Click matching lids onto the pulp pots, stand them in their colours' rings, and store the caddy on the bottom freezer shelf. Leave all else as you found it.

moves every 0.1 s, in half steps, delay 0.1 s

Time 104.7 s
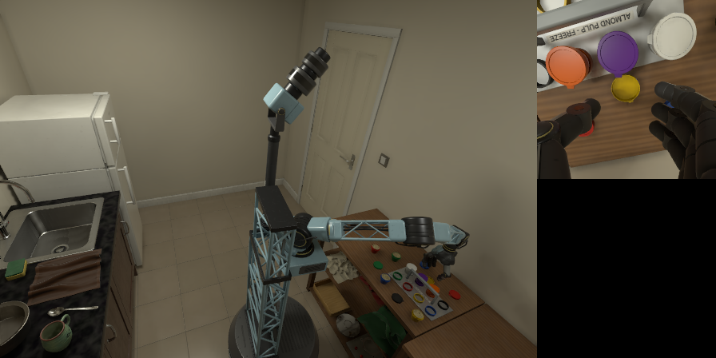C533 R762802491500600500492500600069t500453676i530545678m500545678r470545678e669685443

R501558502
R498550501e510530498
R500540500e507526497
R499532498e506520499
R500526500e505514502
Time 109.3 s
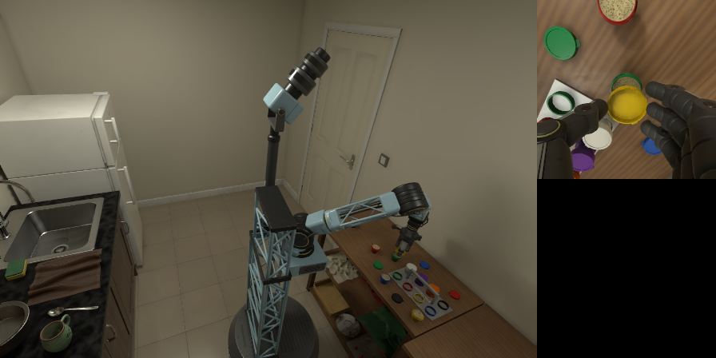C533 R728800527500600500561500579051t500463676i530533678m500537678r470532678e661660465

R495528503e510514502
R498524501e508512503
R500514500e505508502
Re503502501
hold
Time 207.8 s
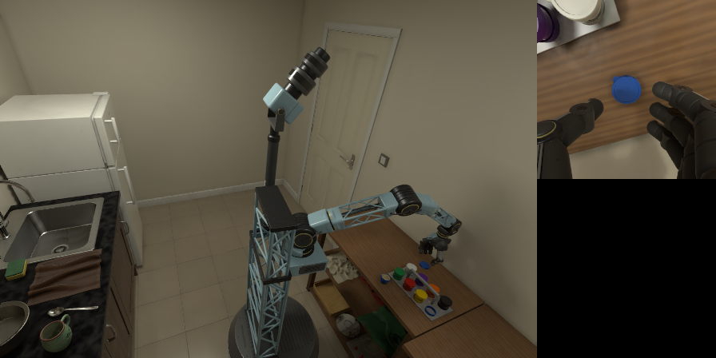C533 R772803519500600500501500600062t500457676i530542678m500542678r470542678e674680489

R500556500
R498546501
R500538500
R500522500
hold
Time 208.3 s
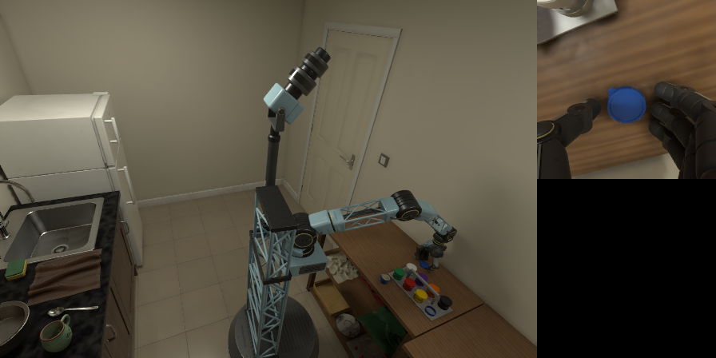C533 R771818519500600500501500600067t500453676i530544678m500544678r470544678e677688490

Rm500501500
hold
Rt500502500i500498500m500498500r500498500
Rt500505500i500495500m500495500r500495500
R499504498t500509500i500492500m500491500r500492500
Rt500507500i500495500m500494500r500495500
Rt500504499i500499500m500498500r500499500
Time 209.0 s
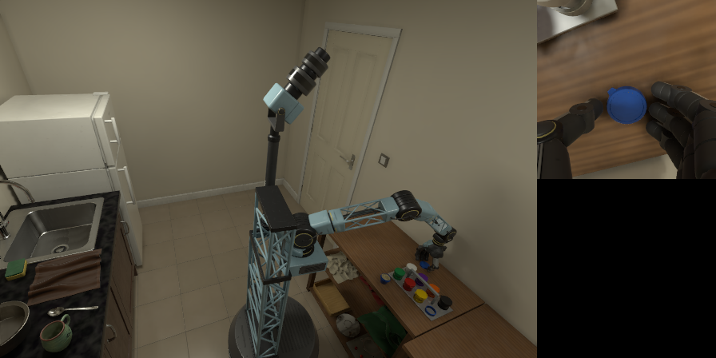C533 R771818519500600500501500600059t500457676i530539678m500540678r470539678e677688490

Rt500506499i500498500m500497500r500498500
Ri500497500r500497500
hold
Rt500504500i500497500m500497500r500497500
Rm500496500
Rt500504500i500498500r500498500
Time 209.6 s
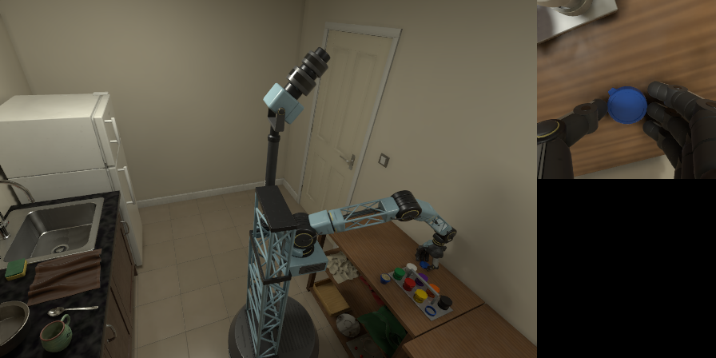C533 R771818519500600500501500600052t500463676i530535678m500538678r470535678e677688490

Ri500498500m500494500r500498500
Rt500504499m500494499
R498500501t500504499i500498500r500498500
R495476498
R489446496500502500500
R469420486500512500500
R443414474500522500500
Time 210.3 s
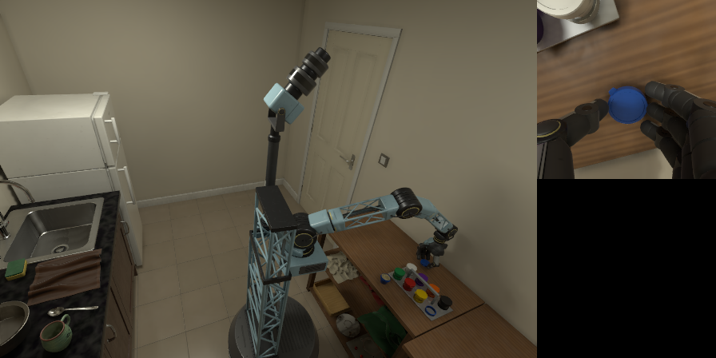C533 R770811518500600500502500600050t500464676i530532678m500538678r470532678e676683489

R425420462500528500500
R414432459500532500500
R407446458499534503500
R404456455499534503500
R399472450499536503500
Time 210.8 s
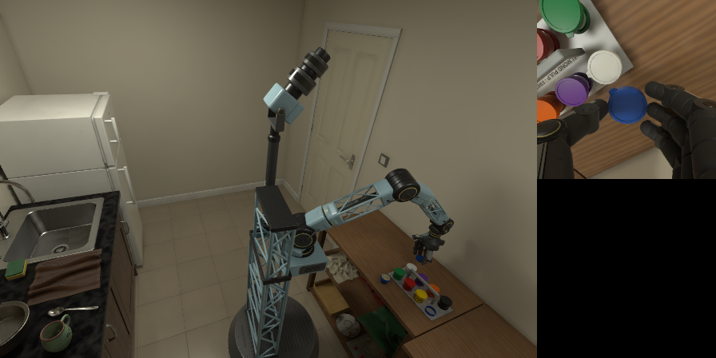C533 R749793508501600500529500596050t500464676i530532678m500538678r470532678e661656485

R395490450501536502500
R395500450501538502500
R394500448499538503500
R394500448499538503500
R395504450501538502500
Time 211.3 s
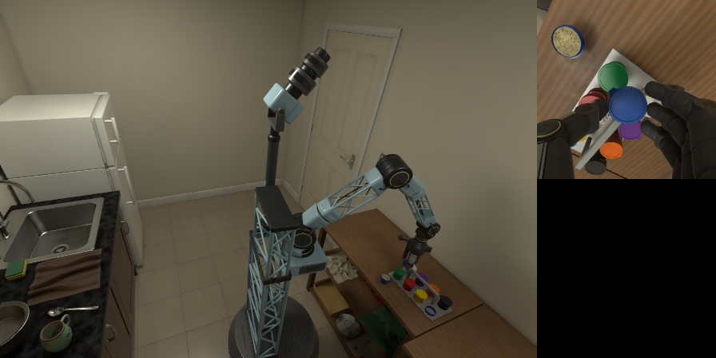C533 R721791495501600500560500580050t500464676i530532678m500538678r470532678e644638482

R397514451501536502500
R404524455499534503500
R423526463499528503500
R444518475499520503500
R471510485501510502500
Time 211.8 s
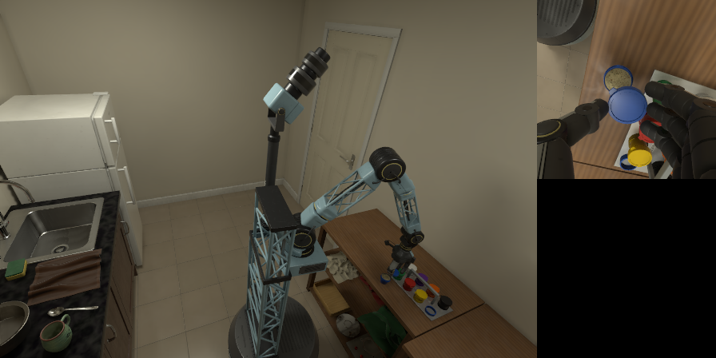C533 R697795483501600500581499559050t500464676i530532678m500538678r470532678e634630481

hold
R500500500
R500500500498500501500
hold
hold
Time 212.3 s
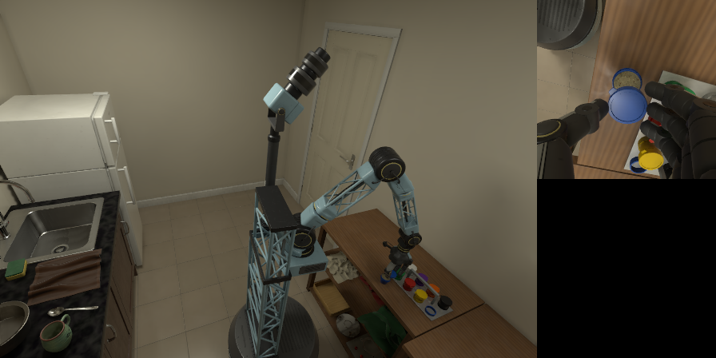C533 R695796482500600500582500557050t500464676i530532678m500538678r470532678e633629480

R492516511
R485532520
R487538519
R492532511
R495528504
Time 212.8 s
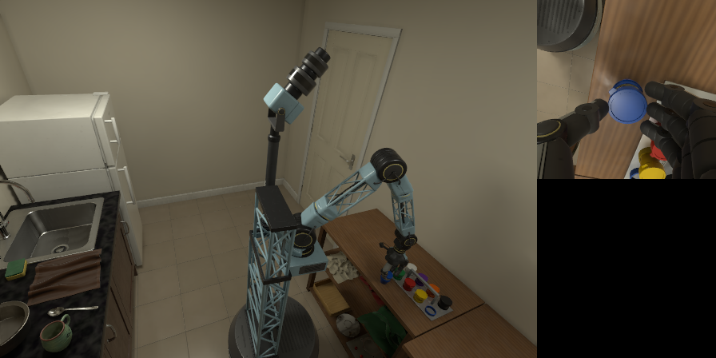C533 R693802485500600499582500557050t500464676i530532678m500538678r470532678e636631482

R496528502
R500526500
R500522500
R500514500
hold
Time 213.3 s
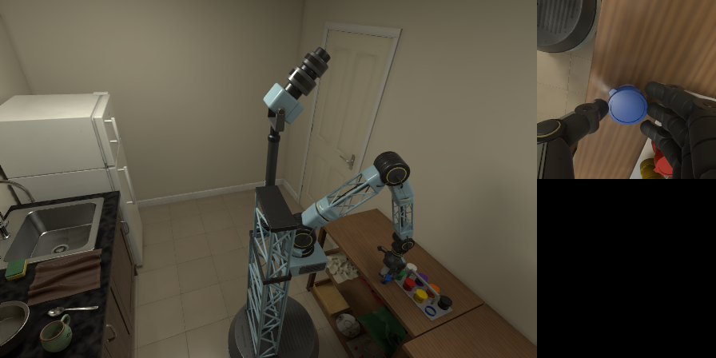C533 R692808486500600500582500557051t500464675i530532678m500538678r470532678e641635483

hold
R498508501t500513497i500495499m500489499r500495499
R497508499t500525492i500489497m500483497r500489497
R497508499t500535487i500483495m500476495r500483495
Ri500487496m500474494r500487496
Rt500533487i500489497m500470493r500490497
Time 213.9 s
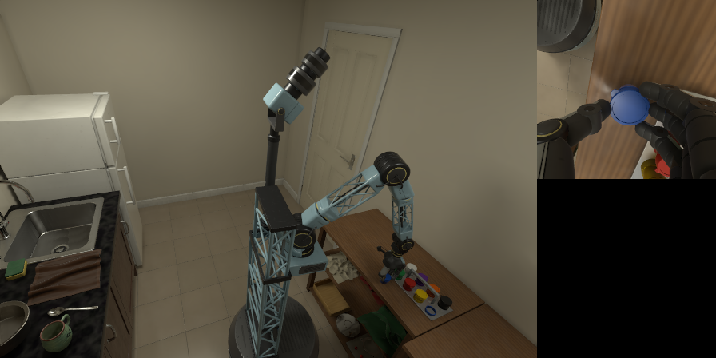C533 R692809485501600500582500557048t500468674i530524676m500540678r470524676e641635483

Ri500489497m500469492
R500508500
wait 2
R500514500
R498518501
R498522501t500533487m500473494r500490497
R500524500
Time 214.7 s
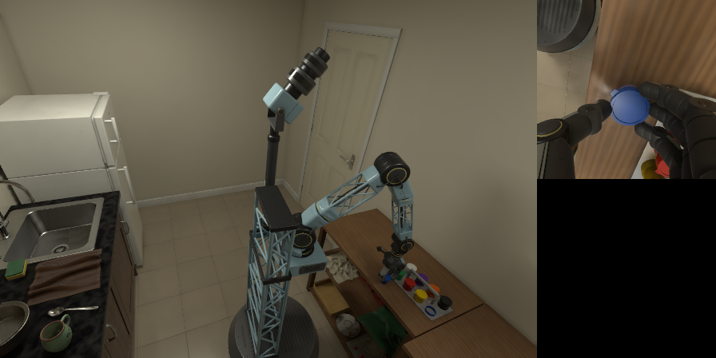C533 R692809485501600500582500557048t500468674i530524676m500540678r470523676e642636483

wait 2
R501520502t500519494i500492498m500480497r500492498
R501516502t500509498i500497500m500493500r500497500
R501512502t500501500i500499500m500499500r500499500
R500510500
R500508500t500502500i500499500m500499500r500499500
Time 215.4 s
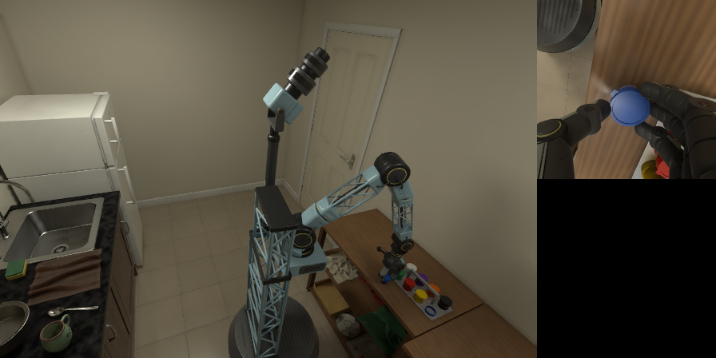C533 R692809485500600500582500557051t500467674i530524676m500541678r470524676e642636483

Rt500500501i500503502m500498500r500503502
Rt500504500i500501501m500496499r500502501
Rt500507499i500498500m500494499r500499500
Rm500495499
Rr500497500
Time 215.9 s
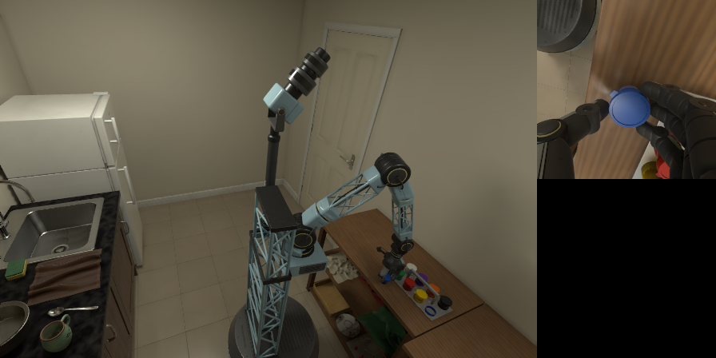C533 R692810485500600500582500557052t500466675i530526677m500541678r470525677e642636483

R500498500t500509498i500496499m500494499r500496499
R500476500t500510498i500495499m500493499
R502450499500502500500r500496499
R514430487500512500500t500510498i500495499m500492499
R529426468500522500500
R551438449501534502500
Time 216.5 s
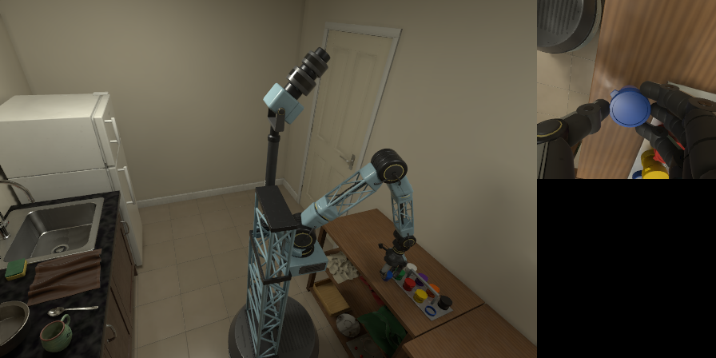C533 R693801484500600499584500554052t500466675i530526677m500541678r470525677e636631482

R563454437501546502500
R571470431500550500500
R571478429500552500500
R570484427500552500500
R574492427500552500500
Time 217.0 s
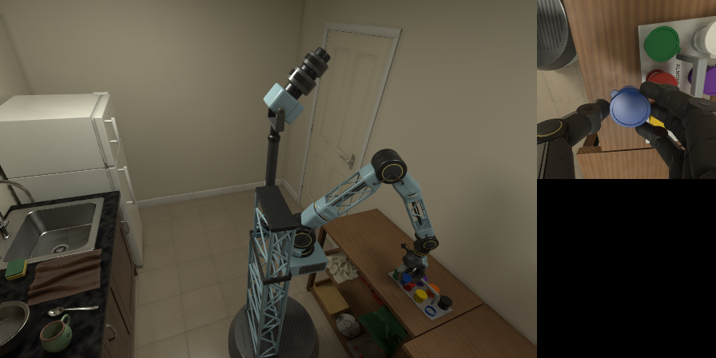C533 R709789469500600500599500517052t500466675i530526677m500541678r470525677e636631479

R574496427499552498500
R572498428499552498500
R571496429499552498500
R568498433499548498500
R554498446499538498500
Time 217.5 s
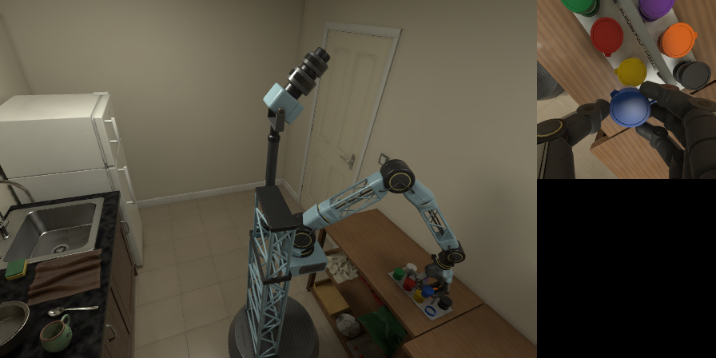C533 R728788449499600500595501469052t500466675i530526677m500541678r470525677e647641475

R538498462499528498500
R518498483
R506500495
R500500500500500500500
hold
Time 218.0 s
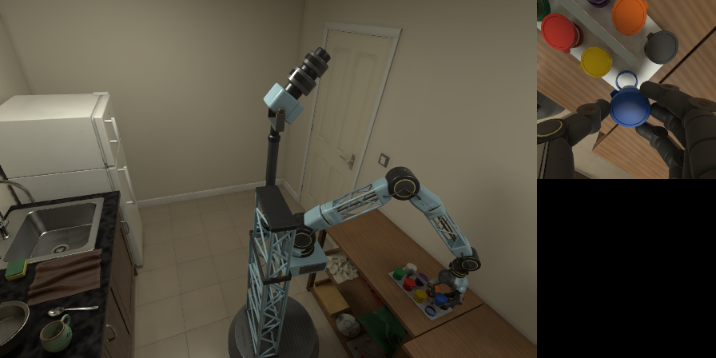C533 R737788441500600500586500449052t500466675i530526677m500541678r470525677e652647474

hold
hold
R497520504
R496546506
R496566506
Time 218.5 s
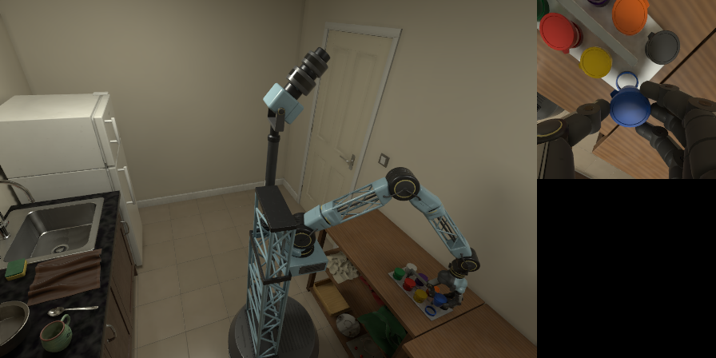C533 R736790441500600500586500449052t500466675i530526677m500541678r470525677e653647474

R497568504t500511497i500494498m500493500r500495499
R496556502499500498500
R498544501
R500532500
R500526500
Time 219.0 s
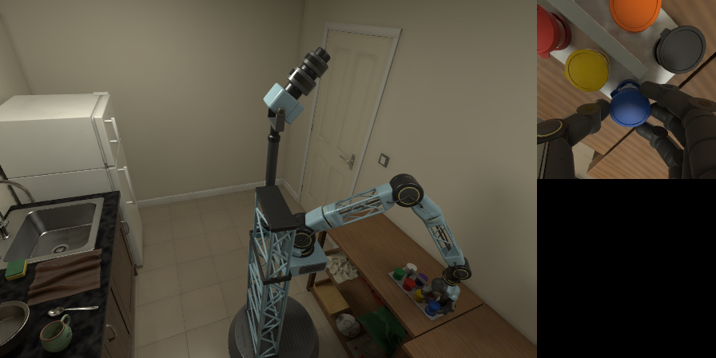C533 R736805442500600500586500449052t500467675i530525677m500541679r470524677e659655473

R500516500
hold
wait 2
Rt500505499i500497499m500496500r500498499
R501500497t500499500i500499500m500499500r500499500
Ri500501500m500501500r500501500
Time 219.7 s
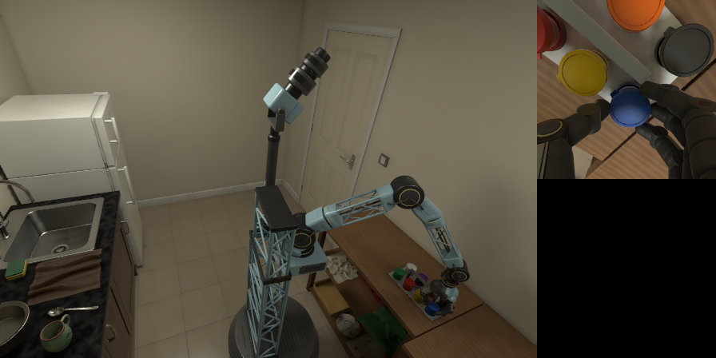C533 R736808442500600500586500449052t500467675i530526677m500542679r470524677e660656472

hold
Rt500499500i500502500m500502500r500502500
Rr500502500
Rt500495500i500506500m500505500r500506500
Rt500491500i500514500m500507499r500513500
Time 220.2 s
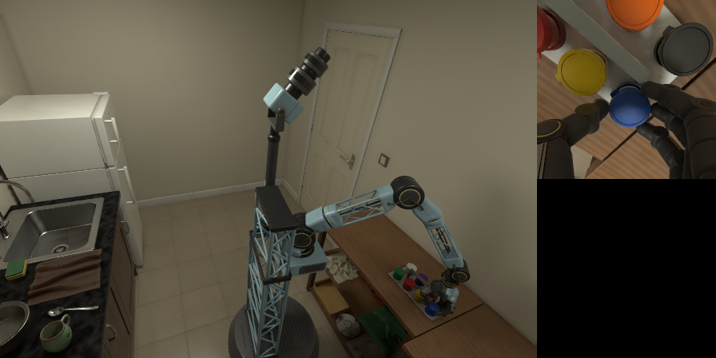C533 R736808442500600500586500449056t500464675i530527677m500543679r470526677e660657472

Rt500493500i500514500m500505499r500513500
Ri500509500m500501499
Ri500503500m500498500
Rm500497500
Rm500497500
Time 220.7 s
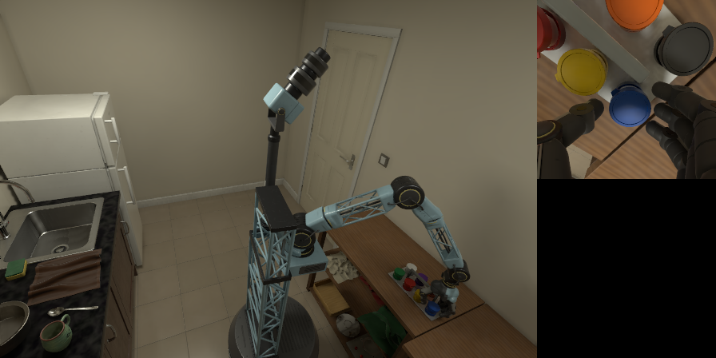C533 R736808442500600500586500449067t500457675i530541678m500547678r470540678e660657472

Rm500497500
R502500499m500497500
Rm500497500
R502496499m500497500
R502492499m500497500
R500474500
R500450500
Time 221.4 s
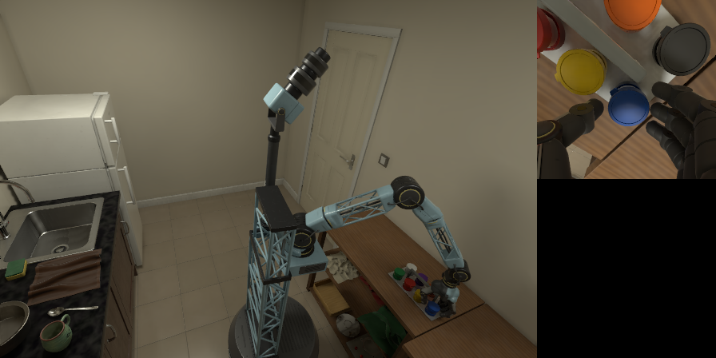C533 R737807442500600500586500449062t500457675i530541678m500542678r470540678e660657472

R500424504
R500410513
R502408532
R501418555
R502436561
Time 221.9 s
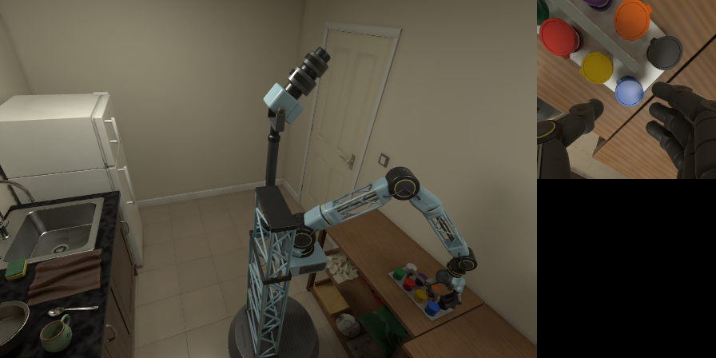C533 R737788445501600500586499449061t500457675i530541678m500541678r470540678e652646476

R502456552
R501474530
R500488513
hold
hold
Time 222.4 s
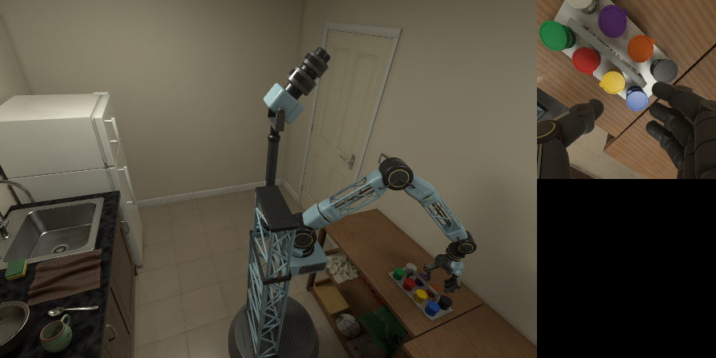C533 R737777455501600500586499449061t500457675i530541678m500541678r470540678e647640482

hold
Rt500497502i500504502m500502501r500505502
Rt500485505i500522503m500514504r500522503
Rt500468505i500547500m500531504r500548499
Rt500458500i500564487m500541500r500565486
Ri500554481m500535496r500559478
Ri500537480r500533484
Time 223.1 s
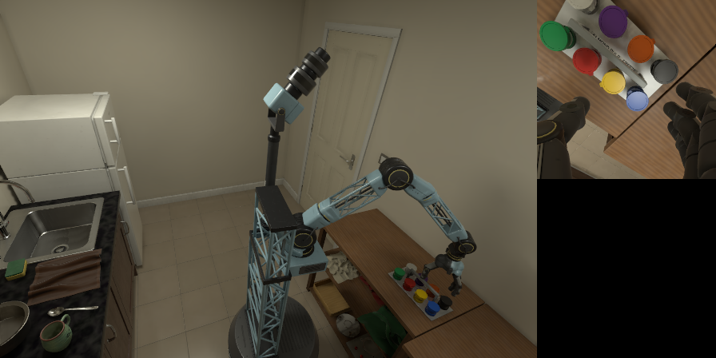C533 R737777455500600500586500449117t500430681i530586679m500570683r470586678e647640482

R500500500t500488496i500519487r500518488
Rt500493497i500510492r500508494
Rt500495498
R500496500
R500482500e501484502
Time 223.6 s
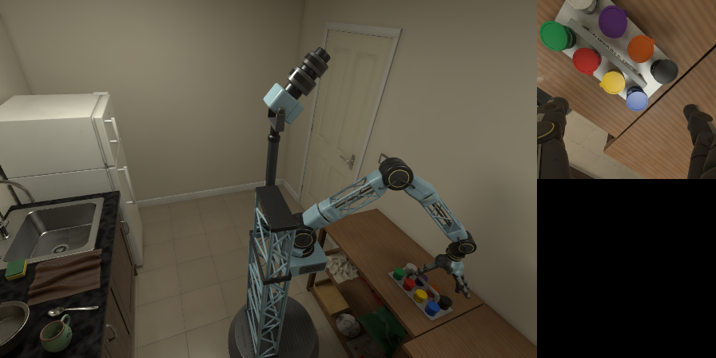C533 R737777455500600500586500449152t500408676i530624658m500590678r470624657e647640482

R500464500e501466502
R500452500e501456502
R500454500e500456500
R500460500e502458499
R500472500e504468500
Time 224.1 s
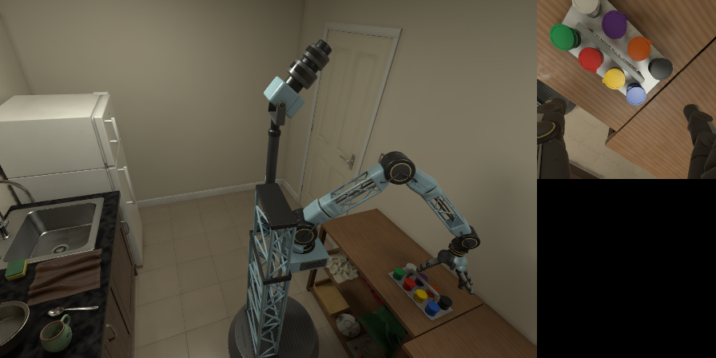C533 R737768455500600500586500449152t500407676i530625657m500590678r470625657e646632482

hold
hold
hold
hold
hold
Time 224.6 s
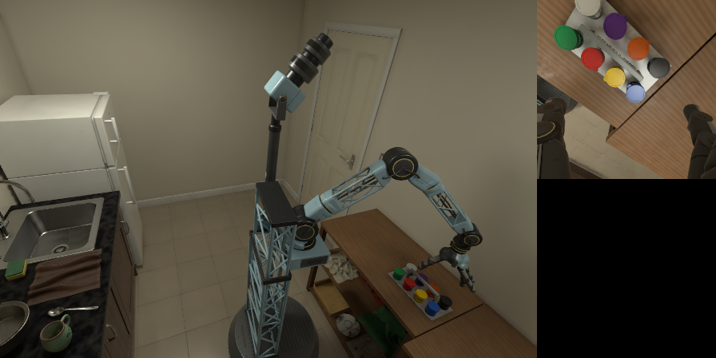C533 R737765455500600500586500449152t500407676i530625657m500590678r470625657e647628482

R499490527501498497500t500503500m500497500
R496480557501496493500t500507500m500494500
R491468597502494486500t500509500m500491500
R490460624502494481500t500510500m500490500
R489452646503492479500t500510500m500490500
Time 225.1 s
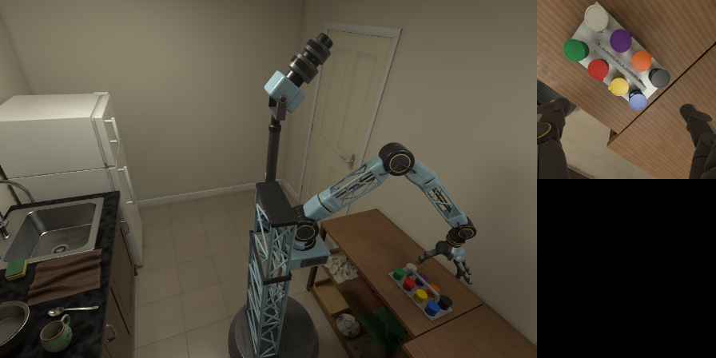C533 R737762463504600501587497451150t500412676i530625657m500585679r470625657e642623487

R489448655505490478500t500509500m500490500
R486448657505490478500t500507499m500490499
R483450656505492478500t500506499m500490499
R477454657505492478500t500506500m500489500
R470454658505490478500t500507500m500495500
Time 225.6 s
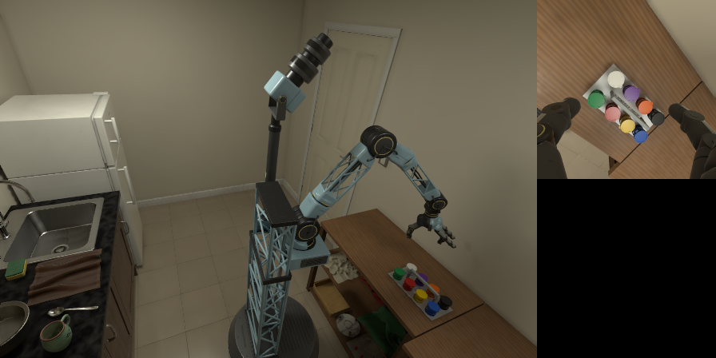C533 R734748507526597505588479457118t500426676i530625657m500567678r470625657e624611500

R462456655509488478500t500508500m500494500
R454458652515488480500t500509500m500495500
R448462648518488483500t500509500
R443464646518488483500t500499500i500499501m500496500
R435466648520488482500t500502500i500496504m500490500r500498502
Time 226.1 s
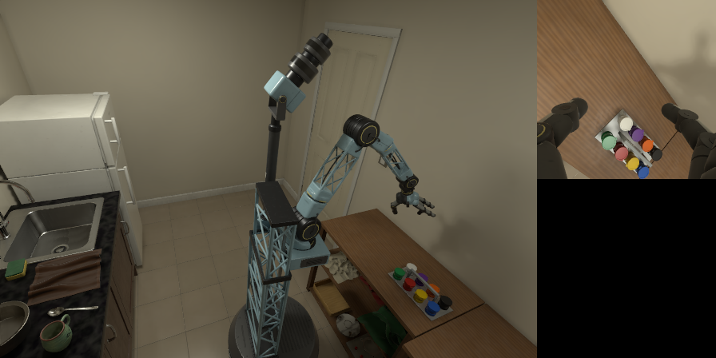C533 R724737548542589517587466463099t500436676i530625657m500558678r470625657e607604508

R427468645520488482500t500499500i500501500m500499500r500500499
R422468639520488482500t500504500i500501499m500502500
R416470637518488483500t500505500r500502498
R408470634521488483500r500503497
R401470633524486486500i500503497r500503497
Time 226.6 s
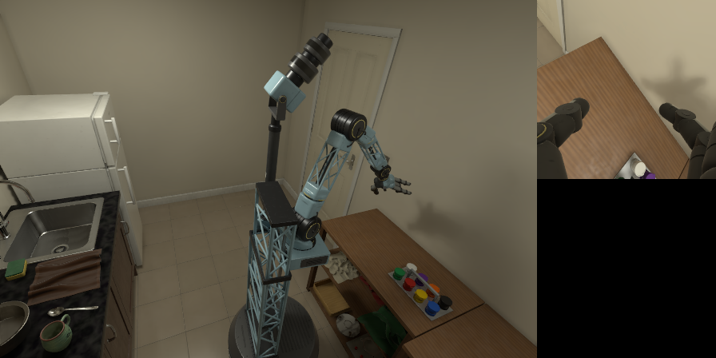C533 R705728585554576536584458466094t500438676i530623659m500556678r470621661e594601512

R397470624526484490500t500501500r500505496e480494494
R394470618527484492500e485494496
R385472618528484493500r500505496
R382474611528484493500
R377474605528482493500
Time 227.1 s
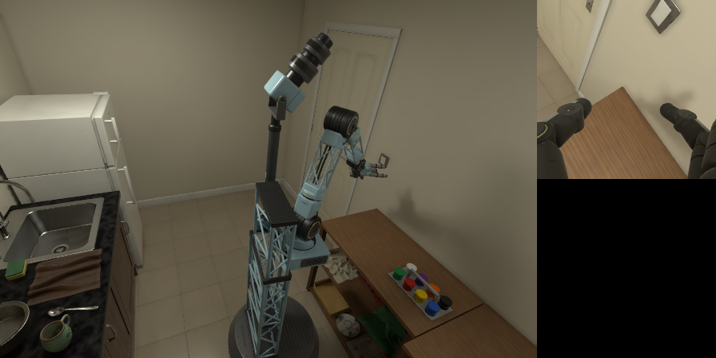C533 R677720619554560559584457467093t500440676i530622659m500557678r470623658e587599513

R372474600528482493500
R369474593529478495500
R368476586529474500500
R373478573527466505500
R376480565526458508500
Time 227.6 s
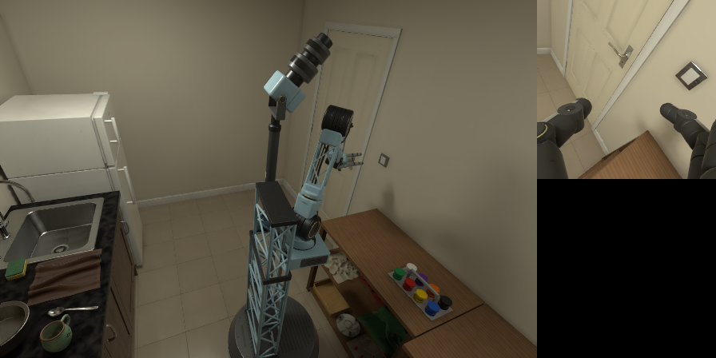C533 R646714643546543578587460470093t500440676i530622659m500557678r470625657e584599517

R373478560527454510500
R364476560527452511500e536516521
R356478557528450513500e541520531
R352478552528448513500
R352478543527448511500
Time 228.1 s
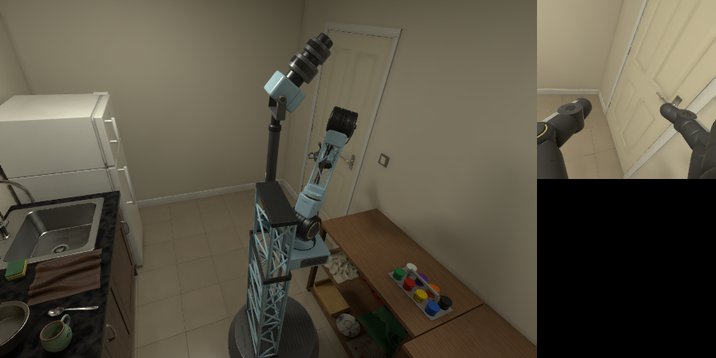C533 R606706662506522597596472500093t500440676i530622659m500557678r470625657e591602521

R352478537526448512500
R346478530515448513500
R346476524502446514500e524524533
R346474515493446514500e515518528
R346476511490446511500e517522532
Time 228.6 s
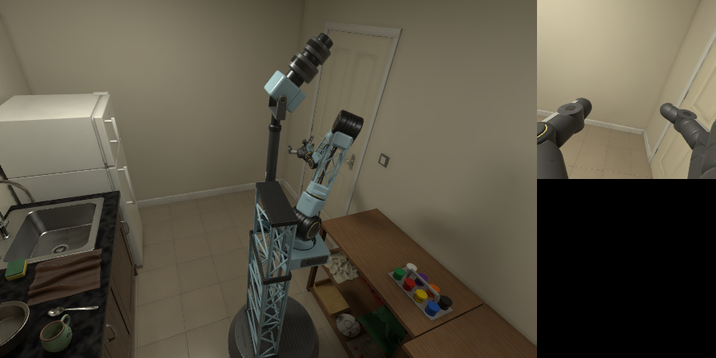C533 R564700671461505592590481540093t500440676i530622659m500557678r470625657e601609532

R346478506492446511500e520528542
R345478504492446511500e518534553
R352478501492450511500e513536560
R366480501492454511500e506540564
R397486502493464508500e500536557
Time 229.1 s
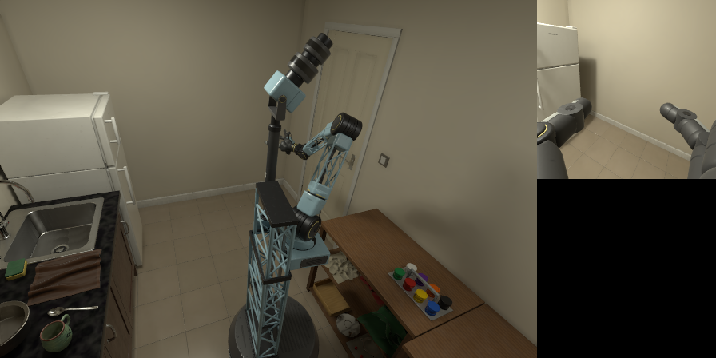C533 R522693671423505563563495577093t500440676i530622659m500557678r470625657e604616543

R428492503495474504500
R463494502498486501500
hold
R503500501500500500500
hold
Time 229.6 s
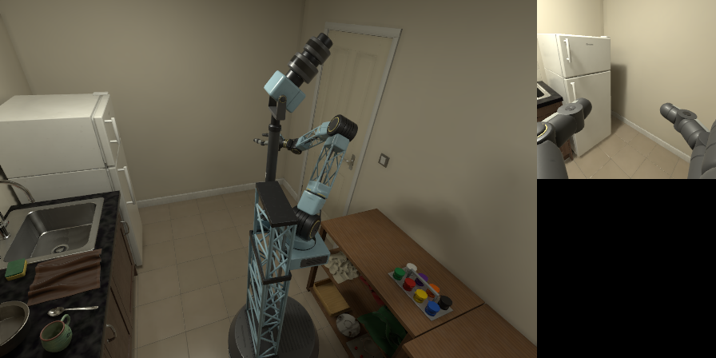C533 R504691671411503546546500589093t500440676i530622659m500557678r470625657e603622552

hold
hold
B500500501
B499500508
B499500520
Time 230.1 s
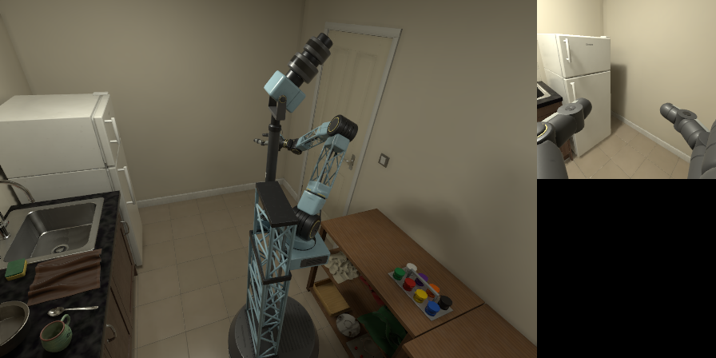C533 R505691671411503546546500589093t500440676i530622659m500557678r470625657e603622553

R495498498 B498500533
B497500545
R496500500 B497500555
B496500563
R497500499 B496500569
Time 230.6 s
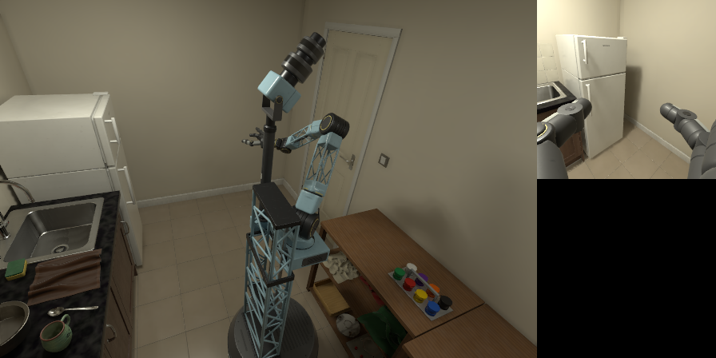C533 R479691664406503534534500594093t500440676i530622659m500557678r470625657e592622559

B495500572
B495500574
B495500573
B496500570
B496500564
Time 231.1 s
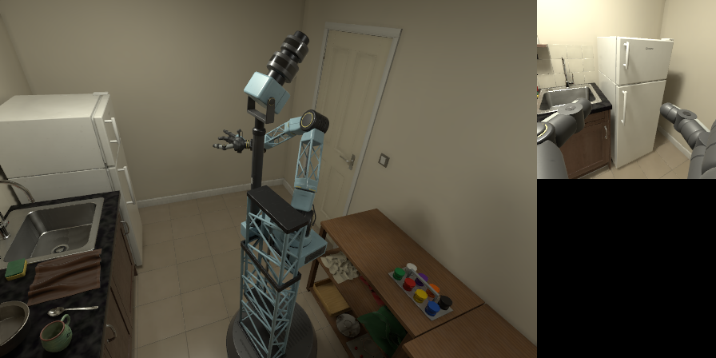C533 R431691639400503509509500600093t500440676i530622659m500557678r470625657e568622568

B497500556
B497500547
R504500500 B498500536
R505500502 B498500523
B499500511
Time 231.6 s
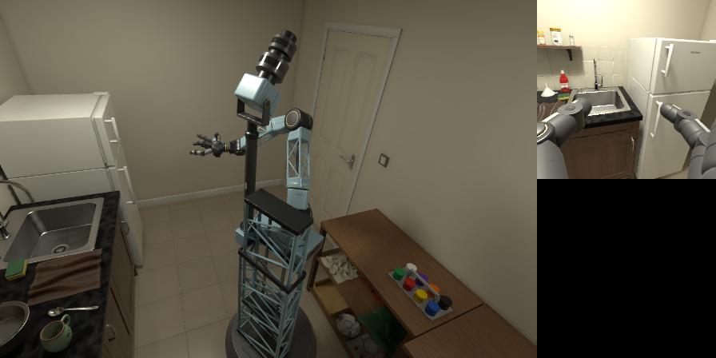C533 R401691614401503489490500599093t500440676i530622659m500557678r470625657e550622570

R504498505 B500500506
B500500512
B500500523
R496500495 B500500534
B500500543
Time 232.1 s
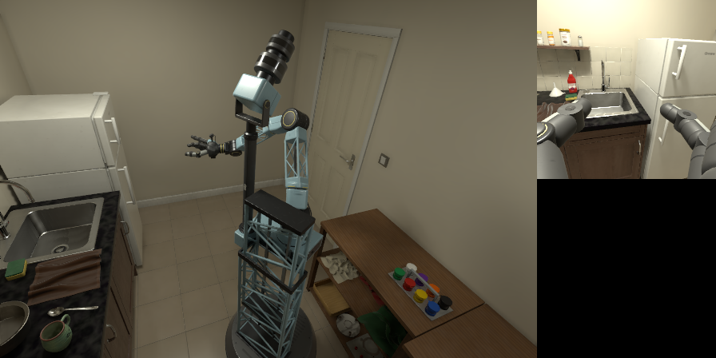C533 R395691607401503484484500599093t500440676i530622659m500557678r470625657e545622570

R499500498 B500500551
B500500559
R498500496 B500500566
B500500571
B500500574
